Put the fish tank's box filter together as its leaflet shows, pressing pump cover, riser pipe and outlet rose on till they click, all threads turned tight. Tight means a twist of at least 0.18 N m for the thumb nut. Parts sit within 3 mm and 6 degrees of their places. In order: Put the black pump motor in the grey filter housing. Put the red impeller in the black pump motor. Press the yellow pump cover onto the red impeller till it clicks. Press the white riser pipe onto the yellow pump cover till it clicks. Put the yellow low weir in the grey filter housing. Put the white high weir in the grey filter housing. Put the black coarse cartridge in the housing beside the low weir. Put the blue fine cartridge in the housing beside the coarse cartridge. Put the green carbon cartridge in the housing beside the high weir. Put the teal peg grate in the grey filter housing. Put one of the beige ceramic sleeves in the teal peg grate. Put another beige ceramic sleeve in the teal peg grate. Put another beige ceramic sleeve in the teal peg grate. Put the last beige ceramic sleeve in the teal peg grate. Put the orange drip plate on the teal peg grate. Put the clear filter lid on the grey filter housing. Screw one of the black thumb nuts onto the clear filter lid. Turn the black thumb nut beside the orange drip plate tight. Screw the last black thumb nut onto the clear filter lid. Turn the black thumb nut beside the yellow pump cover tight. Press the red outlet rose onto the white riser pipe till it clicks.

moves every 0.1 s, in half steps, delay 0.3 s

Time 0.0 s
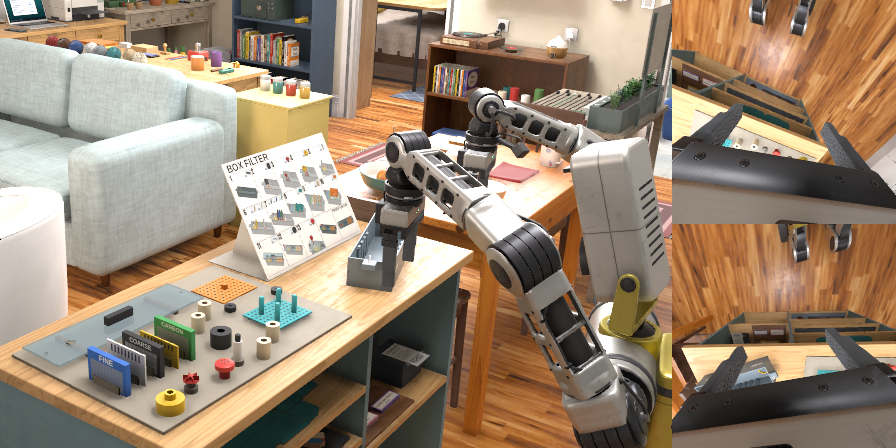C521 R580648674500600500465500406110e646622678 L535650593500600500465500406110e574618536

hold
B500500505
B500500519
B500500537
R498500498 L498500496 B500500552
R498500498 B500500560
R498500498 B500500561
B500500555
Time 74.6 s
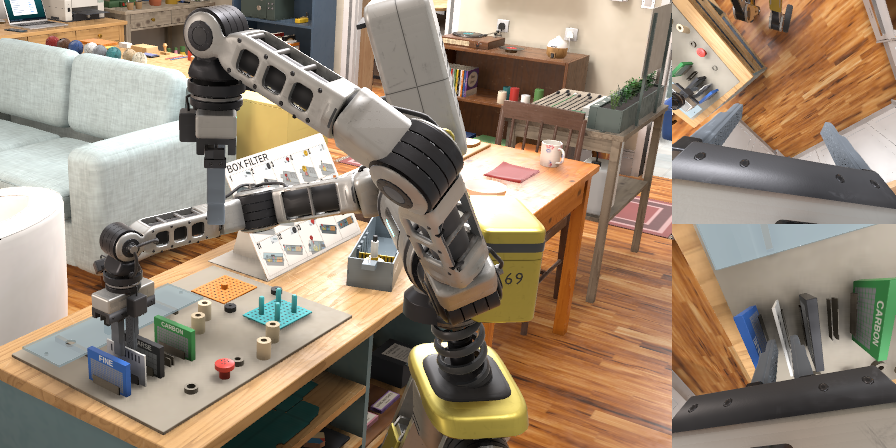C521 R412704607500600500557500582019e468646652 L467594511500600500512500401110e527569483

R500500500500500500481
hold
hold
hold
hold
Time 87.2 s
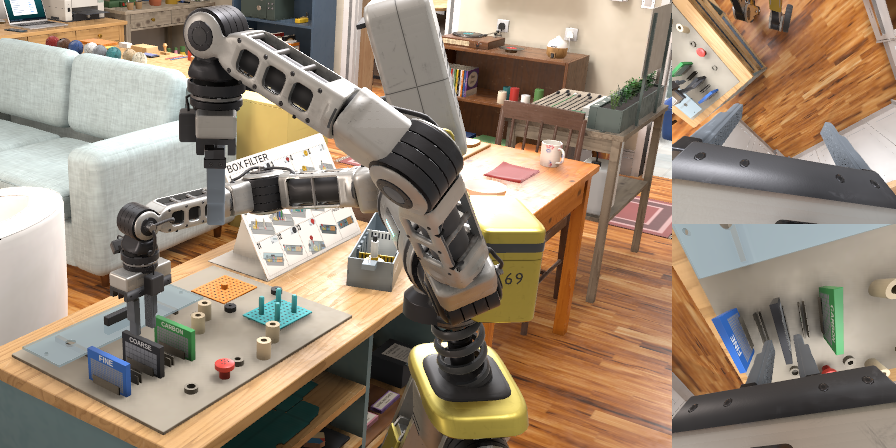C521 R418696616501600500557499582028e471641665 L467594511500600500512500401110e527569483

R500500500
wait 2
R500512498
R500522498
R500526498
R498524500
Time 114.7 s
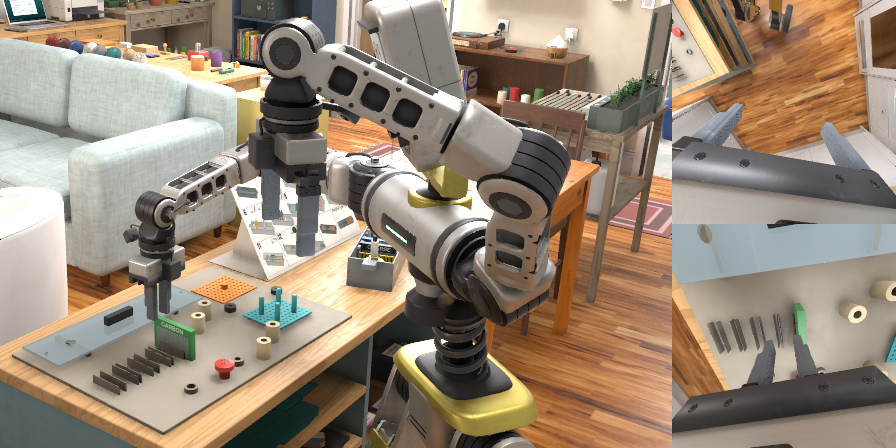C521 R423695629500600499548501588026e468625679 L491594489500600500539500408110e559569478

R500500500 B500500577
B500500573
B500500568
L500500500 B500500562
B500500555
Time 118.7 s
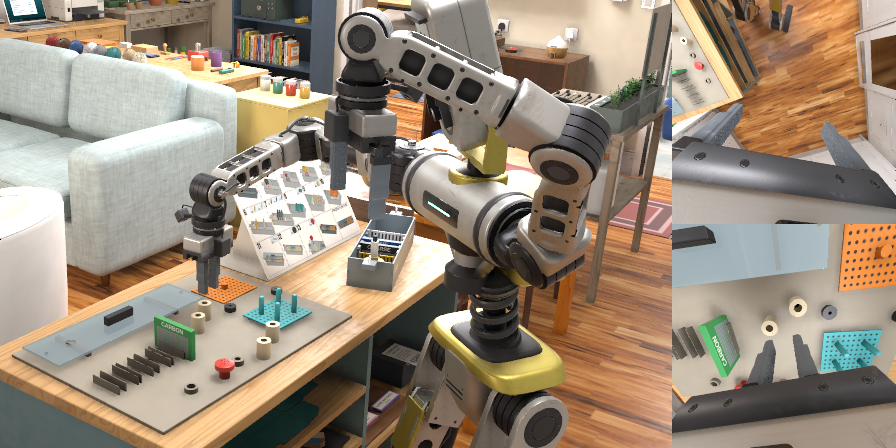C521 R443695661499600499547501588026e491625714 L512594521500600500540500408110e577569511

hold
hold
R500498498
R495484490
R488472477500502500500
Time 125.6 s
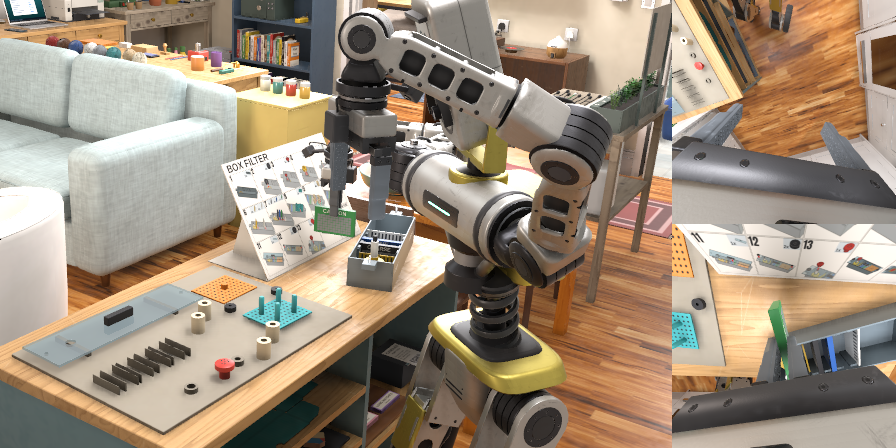C521 R509681745500600500530500595011e578628727 L512594521500600500540500408110e577568511

R513498509e446356476
R519498516500500502500e424360466
R528498524502500502500e413382461
R536496531e426420466
R540496531502498500500e452456478
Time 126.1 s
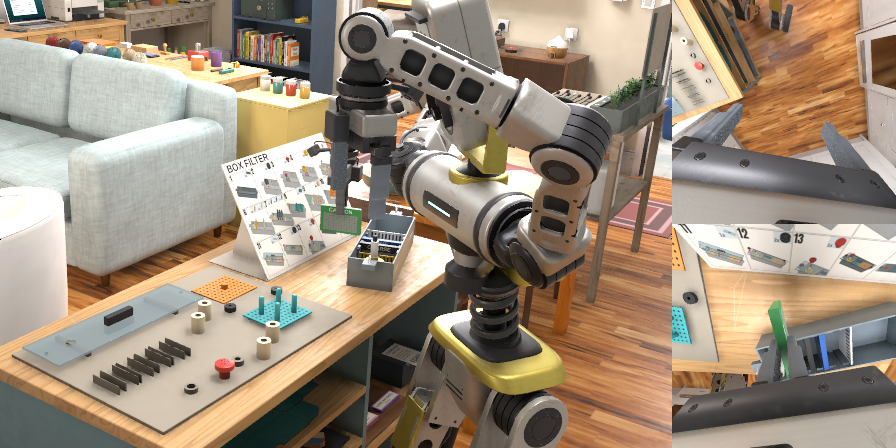C521 R512680748500600499528501596011e572595724 L512594521500600500540500408110e577568511

R542496531502496500500e473476488
R557498537500496500500e481484490
R579500544500494500500e488492495
R583510545e506508504
R575522540500496498500e511520515
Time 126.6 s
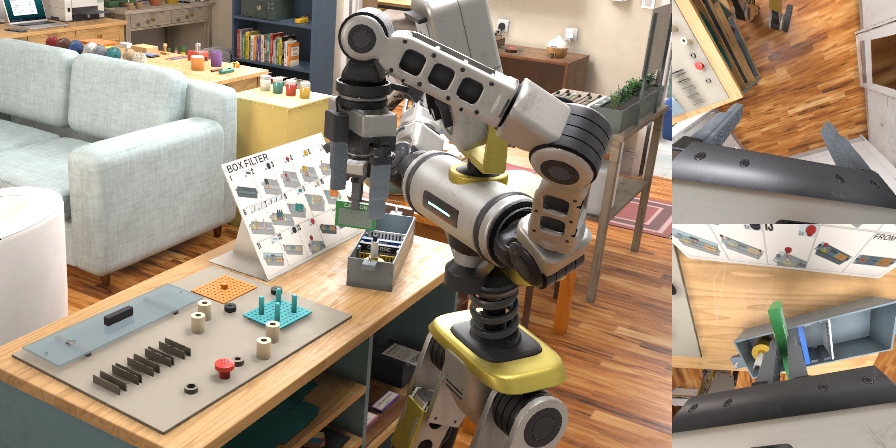C521 R523680757499600500526500596011e556575716 L512594521500600500540500408110e577568511

R548530526e505522516
R521528512e501518514
R508518503e499510510
R504510500e500504504
Re500502502
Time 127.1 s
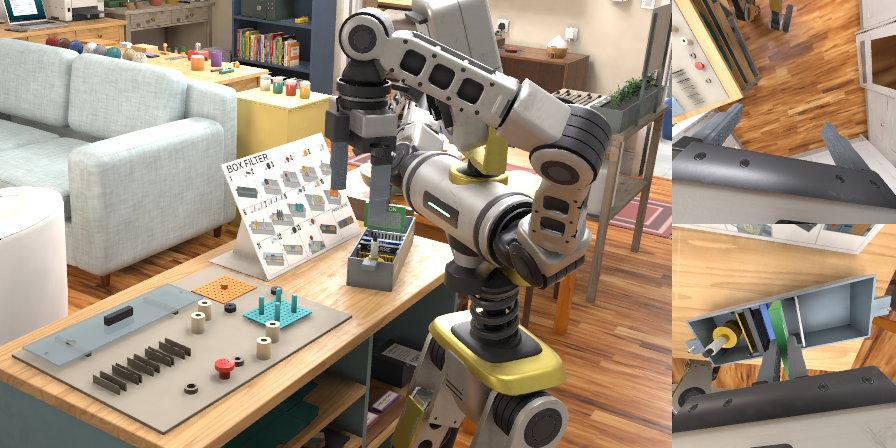C521 R540685766500600500523500597011e557578718 L512594521500600500540500408110e577569511

hold
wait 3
R500500500
R500502502500500502500
hold
R500502502
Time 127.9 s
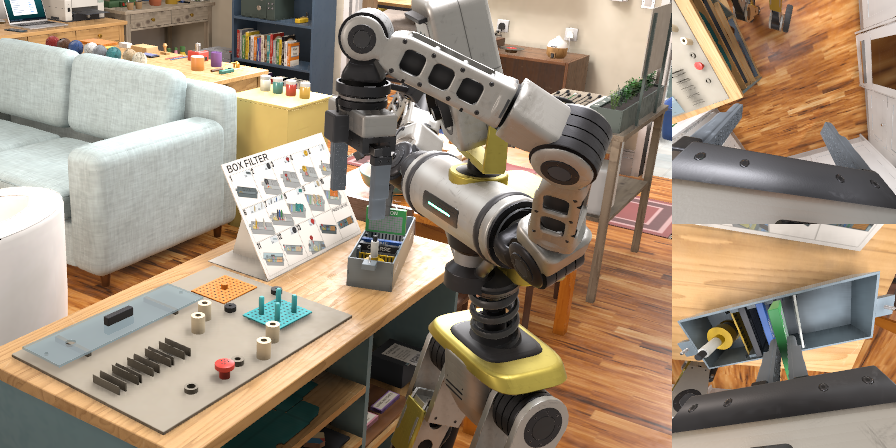C521 R541686767500600500523500597011e557579719 L512594521500600500540500408110e577569511

R500504500
R500508500
R500508500
R500508500
R500508500
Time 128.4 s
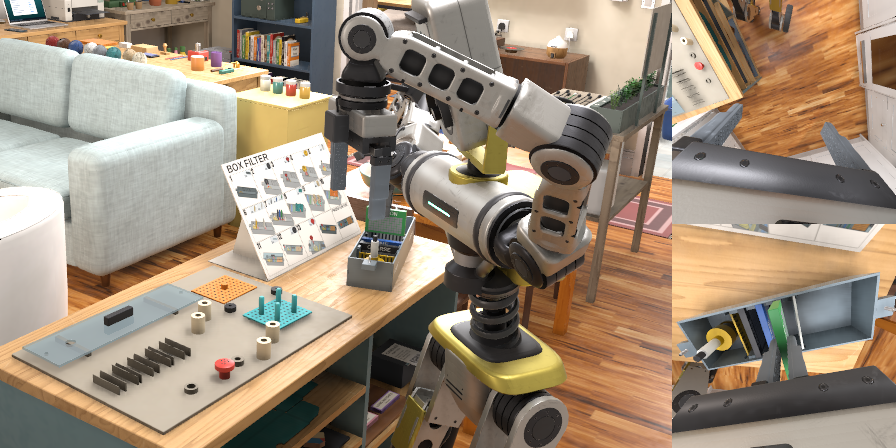C521 R541687767499600500523500597011e557580720 L512594521500600500540500408110e577569511

hold
hold
hold
R500510500
R500524500
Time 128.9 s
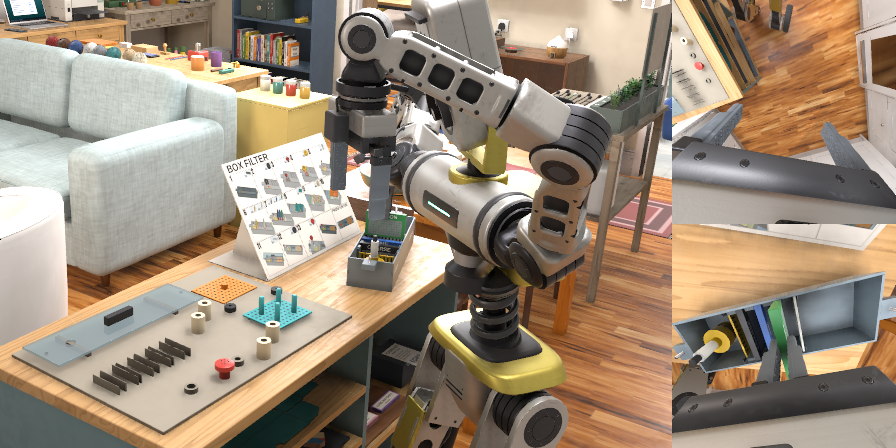C521 R541689767499600500523500597011e557581721 L512594521500600500540500408110e577569511

R500534500
R500538500
R500538500
R500538500
R500534500
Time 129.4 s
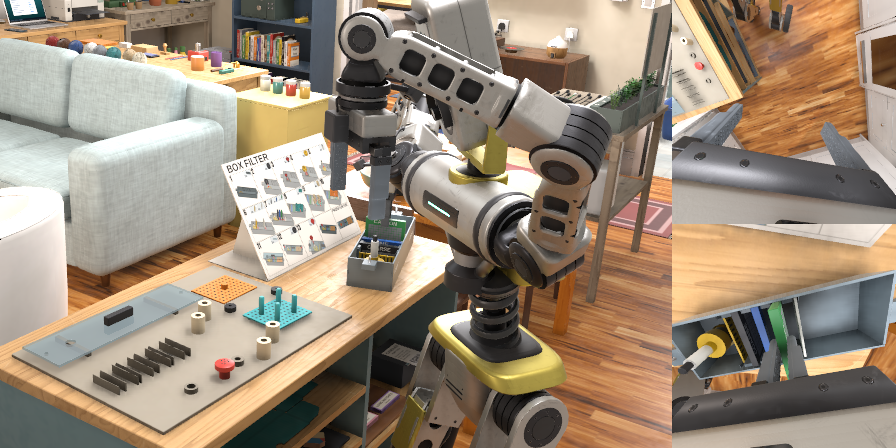C521 R541695767499600500523500597011e556584723 L512594521500600500540500408110e577569511

R500530500
R500522500
R500514500
hold
hold
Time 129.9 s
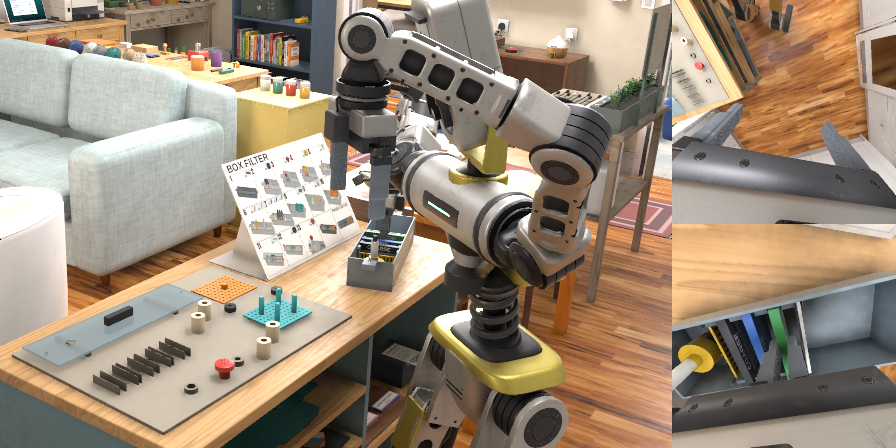C521 R541704767499600500523500597011e555590727 L512594521500600500540500408110e577569511

hold
R500502500500500500510
R500502500500500500509
hold
hold
hold
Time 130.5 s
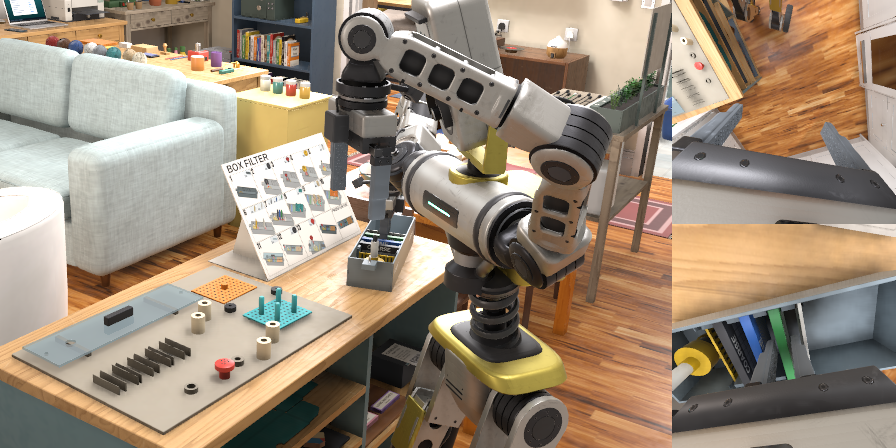C521 R541706767500600500523500597021e554591728 L512594521500600500540500408110e577569511

hold
R498474498
R492450495500500500504
R471438484
R444440472500496500518
R423460462498494500500
R409484453498492500515
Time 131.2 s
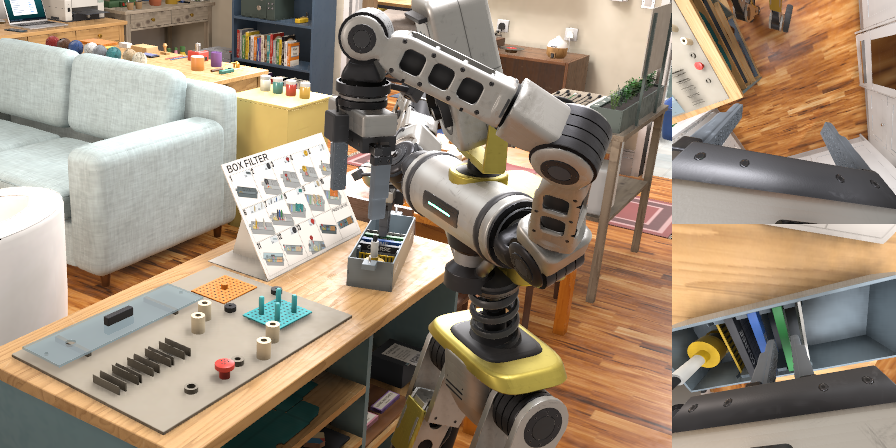C521 R540698766499600500523500597024e555588725 L512594521500600500540500408110e577569511

R408500445500492500500
R413504437500492500514
R419502430500492500500
R426502424500492502514
R432504417500492502500
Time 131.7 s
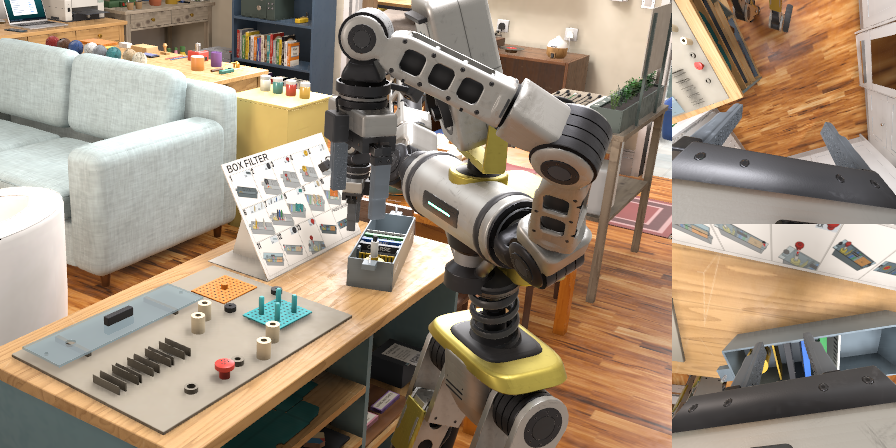C521 R518692754500600500517500599065e542578720 L512594521500600500540500408110e577569511

R439504411500492500514
R447504408498492500500
R451502404498494500504
R457502402500494502500
R462502401500492502500
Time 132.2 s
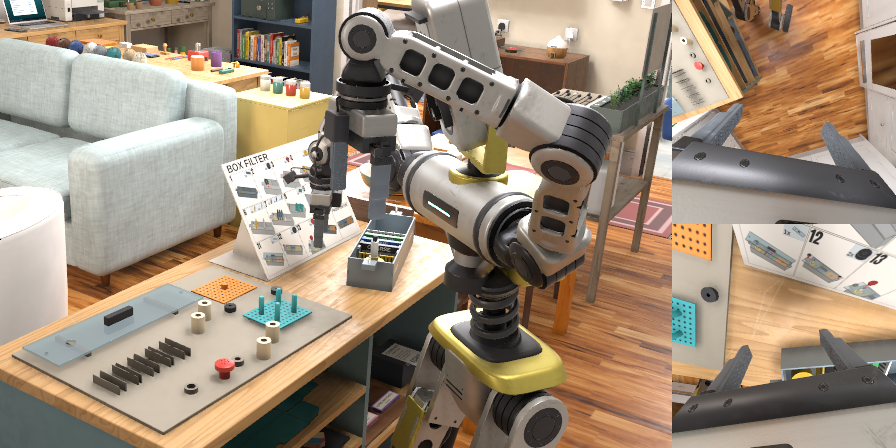C521 R499692731500600500509500600095e526573713 L512594521500600500540500408110e577569511

R464502399500492500500
R466502399498492500500
R467504407498492500500e460498451
R470504415498494500500e476502472
R472508420500494502500e475510484
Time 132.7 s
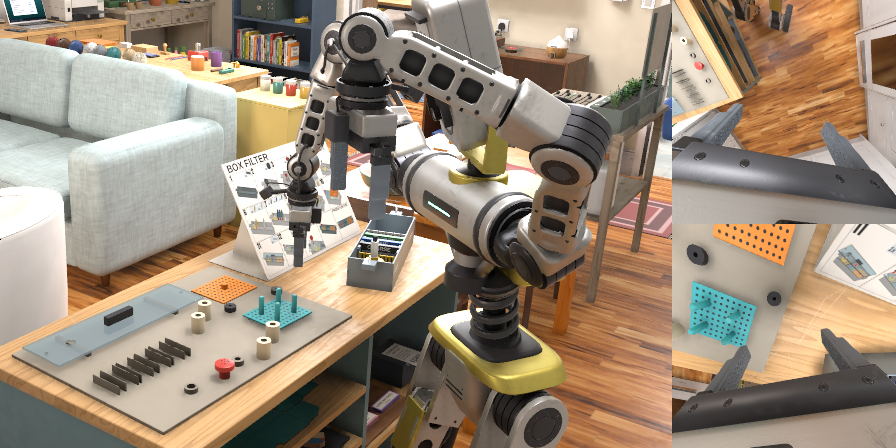C521 R488693704500600501503499600099e509569698 L512594521500600500540500408110e577569511

R470518419500496502500e463518483
R475528432e457526481
R485532461498500500500e461528483
R493524483e473520490
R496514496e486512497
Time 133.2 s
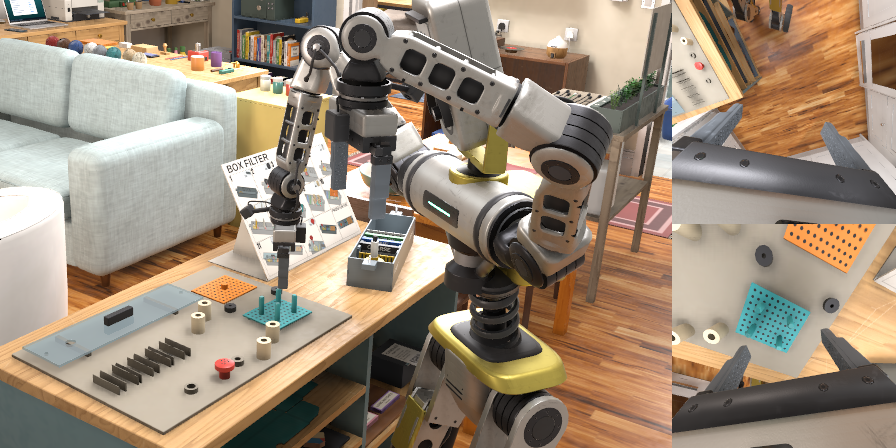C521 R480697681500600500497500600099e498571688 L512594521500600500540500408110e577568511

R498506500e496506500
Re500502500
R500500500
hold
hold
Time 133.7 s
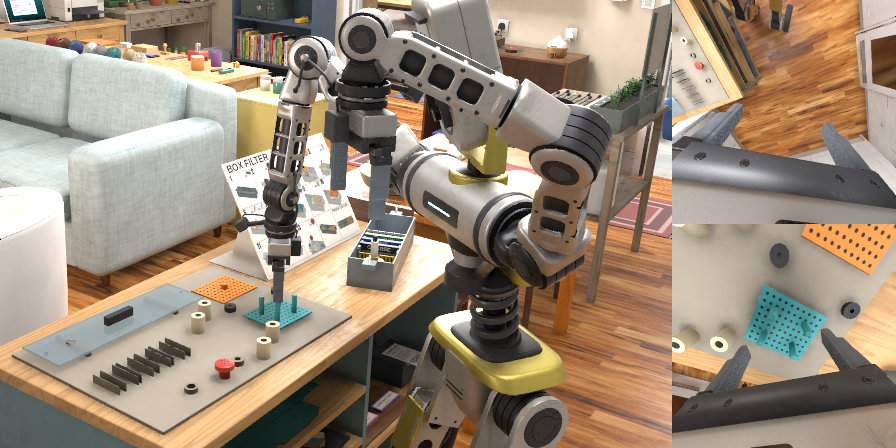C521 R479701677500600500497500600099e492576685 L512594521500600500540500408110e577569511

hold
R498512500e488510497
R498526500e477522490
R498532500e473526488
R500530500e475524488
R500522500e481520490
R500516500e487514493
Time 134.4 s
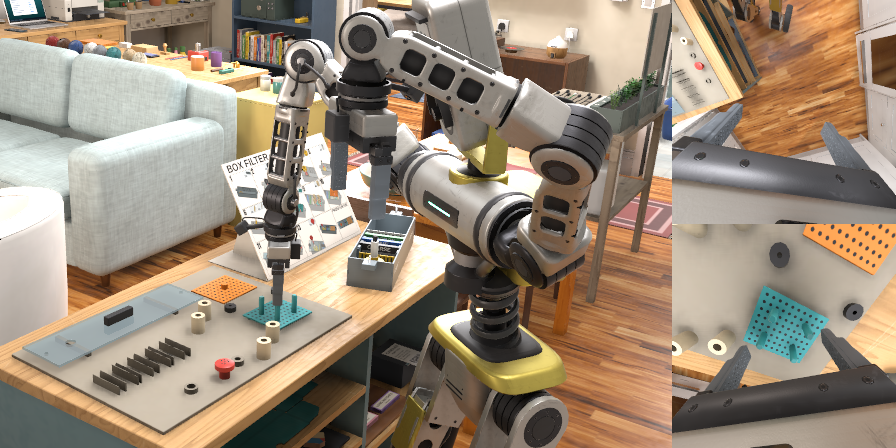C521 R479704677500600500497500600099e489578684 L512594521500600500540500408110e577569511

hold
hold
hold
R500500500500500500460
R500500500500500500460
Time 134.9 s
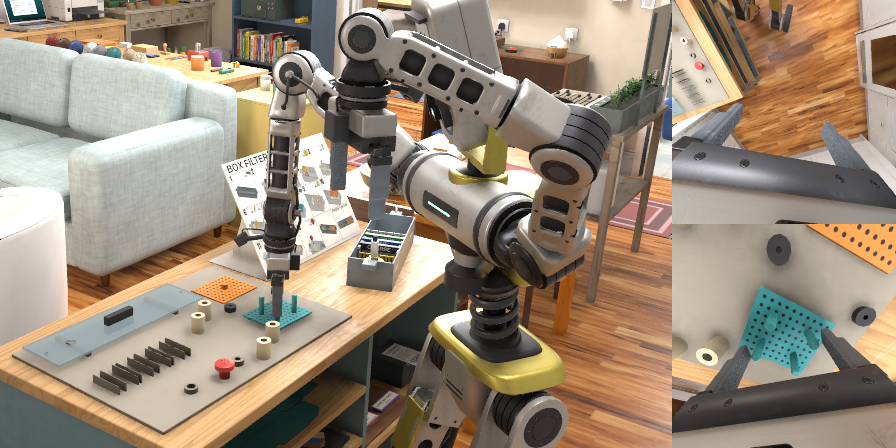C521 R479710677500600500497500600099e485583682 L512594521500600500540500408110e577569511

R500500500500500500460
R500500500500500500490
R500500500500500500490
R500500500500500500490
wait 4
R500480504
R503456512502500500500
R513442533500496500500e583466591
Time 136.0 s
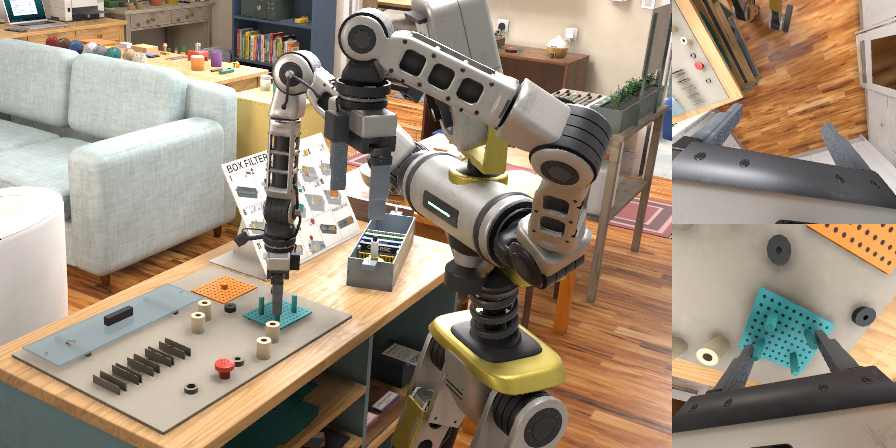C521 R478709677500600500497500600083e485583682 L512594521500600500540500408110e577569511

R522440556500494500500e603470598
R530456577500492500500e609486595
R535472591500490500500e601496572
R537482597500490498500e590498551
R536486601502490498500e583498539
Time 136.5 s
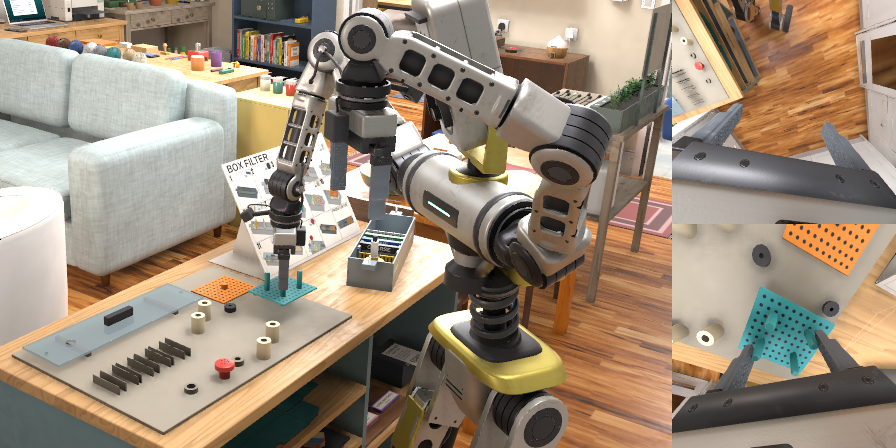C521 R482697686499600500494500600083e502576701 L512594521500600500540500408110e577569511

R538486603502490500500e580500532
R538486605502490500500
R540486603502488500500
R542486600502488500500
R547484598502490500500
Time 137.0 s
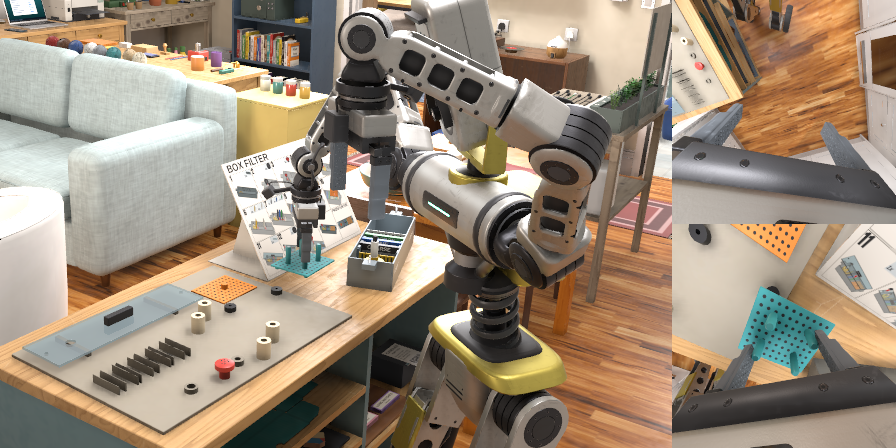C521 R491693710500600499485501599083e527576716 L512594521500600500540500408110e577569511

R549484596500490500500
R553484594500488498500
R557486593502488498500
R559486589502490500500
R564486585500490500500
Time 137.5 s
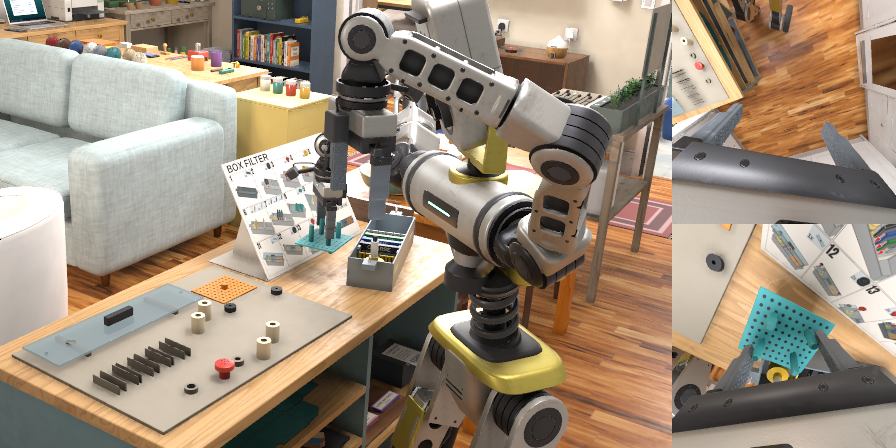C521 R504688740500600499475501597083e547579721 L512594521500600500540500408110e577569511

R568486583500490500500
R570486582502488500500
R572486580502488500500
R574486578502490498500
R574490576500490498500
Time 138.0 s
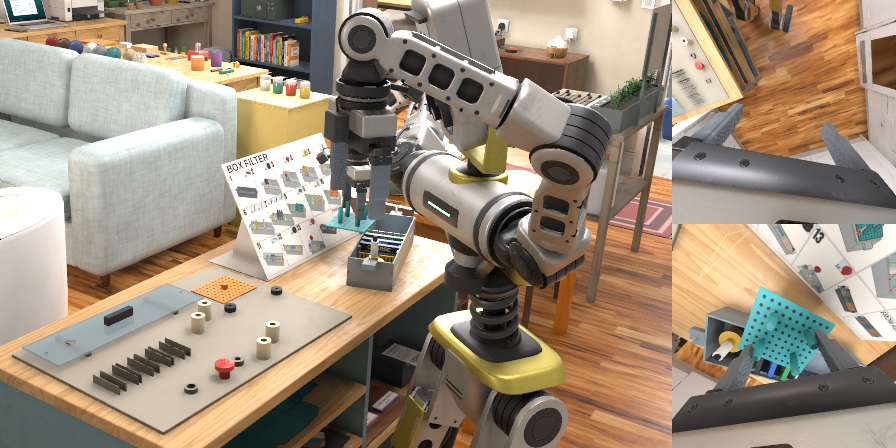C521 R521685763500600499465501594083e561586723 L512594521500600500540500408110e577569511

R573496574500490500500
R561518565
R548538550
R526540528
R509532511502500498500
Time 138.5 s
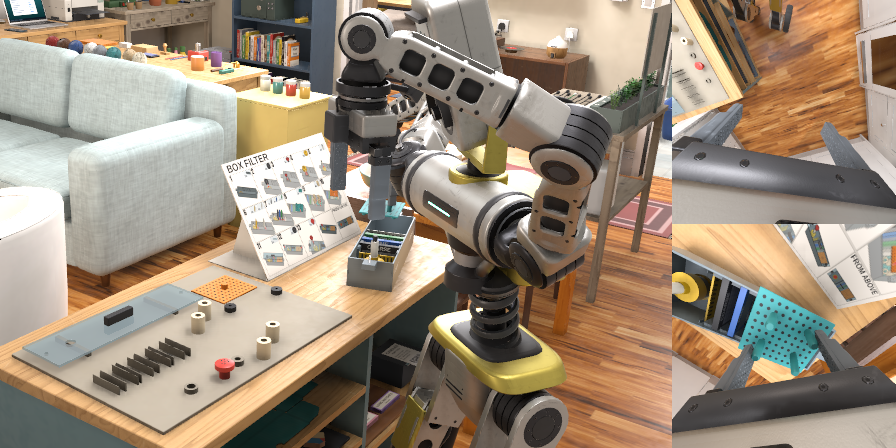C521 R540682782500600499457501590083e569596725 L512594521500600500540500408110e577568511

R502518504
R500508500
R500502500
hold
hold
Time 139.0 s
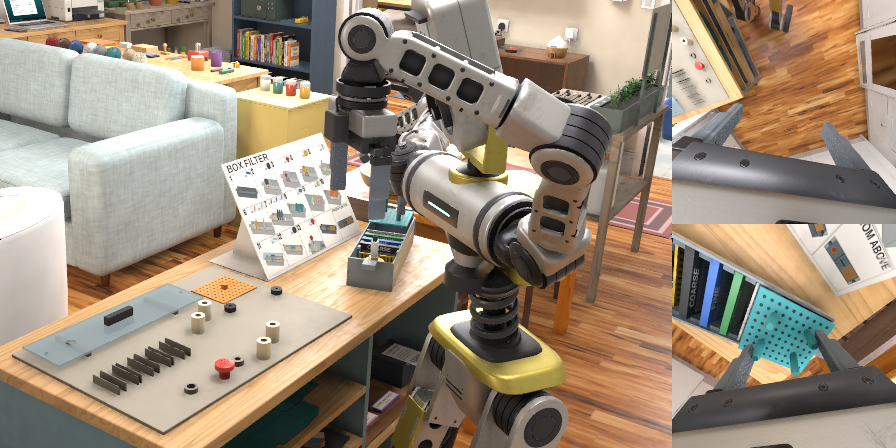C521 R547691790500600500456500590083e569605729 L512594521500600500540500408110e577568511

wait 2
R500502500
hold
R500504498
R502504498498500500500
R502506500
R500506500
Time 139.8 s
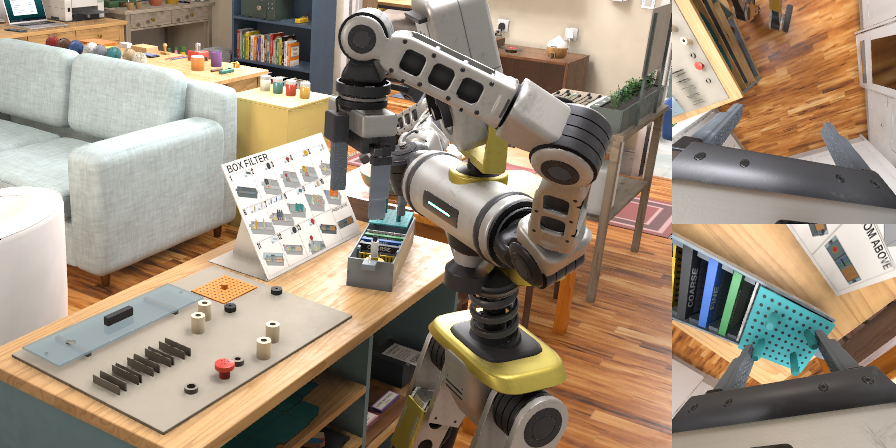C521 R547692790500600500457500590083e569605729 L512594521500600500540500408110e577568511

R500508500
R500508500
R500506500
hold
hold
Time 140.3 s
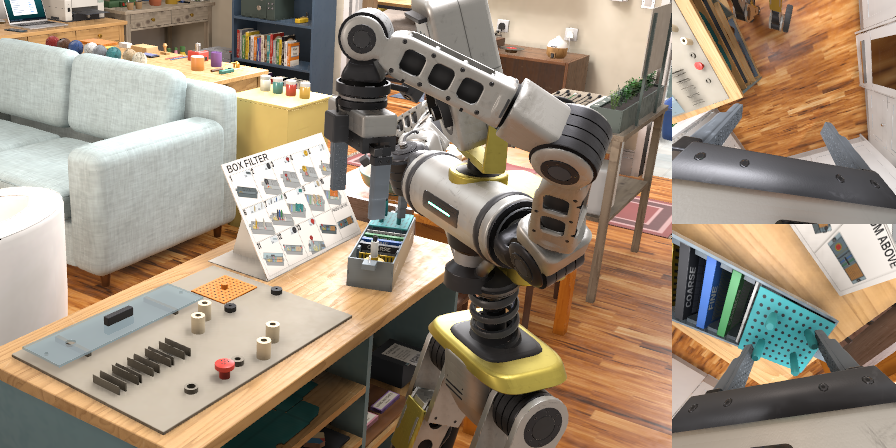C521 R547694789500600499457501590083e569606729 L512594521500600500540500408110e577568511

R500512500
R500524500
R500540500
R500552500502500502500
R502554500
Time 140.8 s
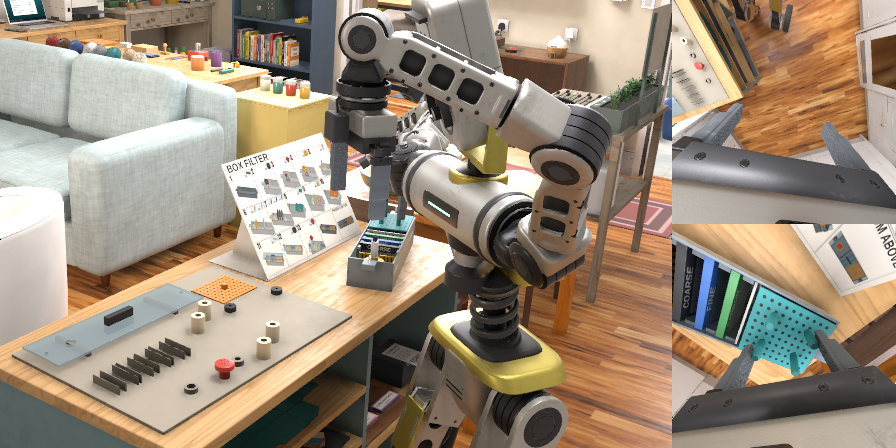C521 R547695789501600499457502590083e568607730 L512594520500600500540500408110e577568511

R502554502506500502490
R506552502506502502490
R504562504506502504490
R498566506509502509490
R491566507
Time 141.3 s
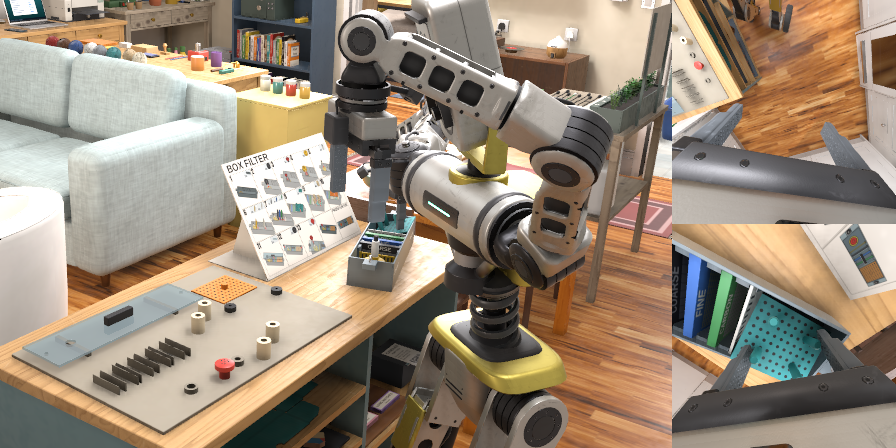C521 R546701789502600496456504590089e566613732 L512594520500600500540500408110e577568511

R500508506498500500500 L499496512
R514510501
R508492507502500500490
R504496500506500502490
R502500500504500500490
